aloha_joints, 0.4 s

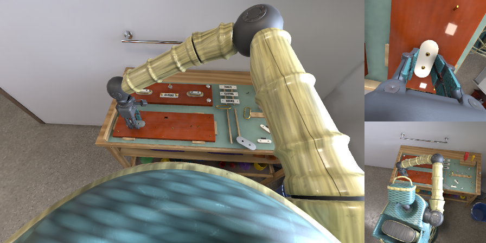R joints 102 -13 65 95 100 62 4, 505 349 45, 1 0 -100, -99 -17 -1, 40. Torso joints 663. Base. Camera 120 16 700, 55 13 -82, 22 -97 0
[1.781, -0.227, 1.128, 1.663, 1.739, 1.079, 0.061, 0.35, 0.663, 0.000, 0.000, 0.000]

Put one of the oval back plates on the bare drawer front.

[1.780, -0.226, 1.128, 1.662, 1.739, 1.079, 0.060, 0.44, 0.663, 0.000, 0.000, 0.000]
